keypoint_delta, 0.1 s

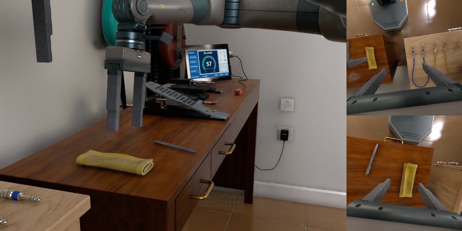R -108 224 824, -7 99 -16, -38 -17 -91, 99. L -237 54 563, 0 100 0, -32 0 -95, 128. Camera 1068, 0 24 97, 100 0 0

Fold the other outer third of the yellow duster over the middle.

R498457481526485563503522507 L500500499500500501500500501
